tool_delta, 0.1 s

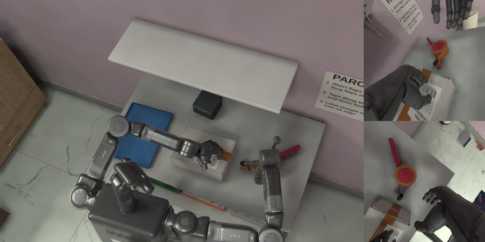R 121 1650 686, -64 70 34, 62 72 -32, 60, tips 15 9 125, 21 84 126, 4 84 125, -13 85 122, -28 87 109. L -48 1723 775, 2 100 -4, -88 0 -48, 31, tips 15 -24 124, 21 -69 125, 4 -70 125, -12 -70 121, -28 -72 109. Base. Camera 1856, -10 86 50, 99 11 0

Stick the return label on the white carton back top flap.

R499500500500500500501t500500500i500500500m500500500r500500500l500500500 L503498510501500500501t500500500i500500500m500500500r500500500l501500499 B500500500
